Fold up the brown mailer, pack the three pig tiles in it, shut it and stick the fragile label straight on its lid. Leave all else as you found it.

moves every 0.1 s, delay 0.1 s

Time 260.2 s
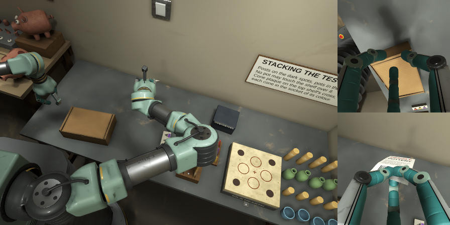C557 R484690413500555584587542473000t500492646i506502646m493504647e526635311 L376716405500600500506500600029t500523647i520489647m481489646e310661380

hold
R486503493500499501500 L503498499500493500500
R471508487499498503500 L507498499500487500500
R456512482499497505500 L509498500500482500500
R451514480499497505500 L509498500500483500500
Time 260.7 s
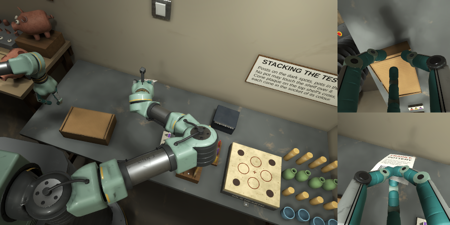C557 R478693410497556583586544474000t500492646i506502646m493504647e526638313 L378716405500600500495500600029t500523647i520489647m481489646e312660381

R449516478499497506500 L506499500500488500500
R448516477499496506500
R448516477499496506500 L500499499
R447516477499496505500
R447516477499496505500
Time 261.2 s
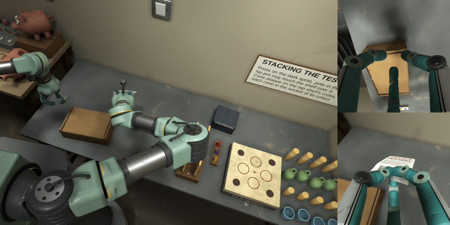C557 R458700401489556582583550477000t500492646i506502646m493504647e522645319 L380716405500600500482500598029t500523647i520489647m481489646e314659382

R448516477499497506500
R448516478499497506500
R448516478499496506500
R448517477499496506500
R449517477499496506500
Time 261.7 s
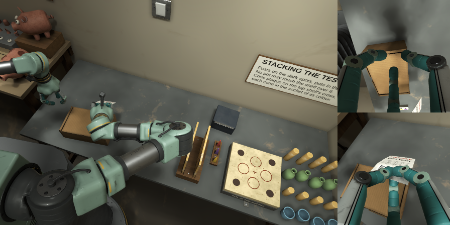C557 R434708390479557580580557480000t500492646i506502646m493504647e513659328 L380716405500600500482500598029t500523647i520489647m481489646e314659382

R453515479499497505500
R460512483499498504500
R474507488
hold
R498499498500499500500
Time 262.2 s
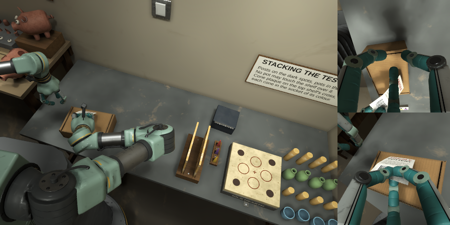C557 R414715381472556578576563482000t500492646i506502646m493504647e500673334 L380716405500600500482500598029t500523647i520489647m481489646e314659382

hold
hold
R499510499501504496500t500508496i489495493m513493492
R498522499502508493500i488495493m513492492
R498530498502507494500
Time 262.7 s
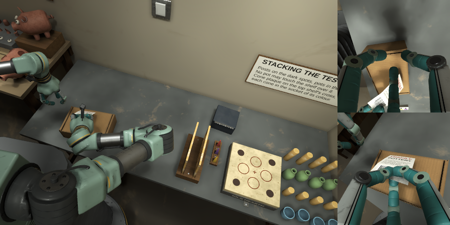C557 R414716381473556578577562482000t500492646i506502646m493504647e499674334 L380716405500600500482500598029t500523647i520489647m481489646e314659382

R499530498501504497500
R500526497497501500500
R499522496494500501500
R499516496489500503500e501491507
R499511495486500503500
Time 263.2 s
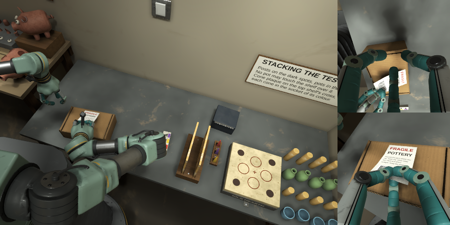C557 R414730380480560577578558475000t500492646i506502646m493504647e494682333 L380716405500600500482500598029t500523647i520489647m481489646e314659382

R499507496483500504500
R499505496483500503500
R499502497488500503500
R499500497
hold
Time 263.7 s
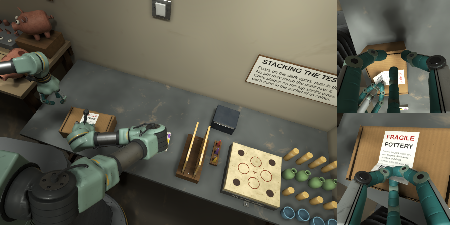C557 R413734379477575562575554463000t500492646i506502646m493504647e495676337 L380716405500600500482500598029t500523647i520489647m481489646e314659382

hold
hold
hold
hold
R501499498
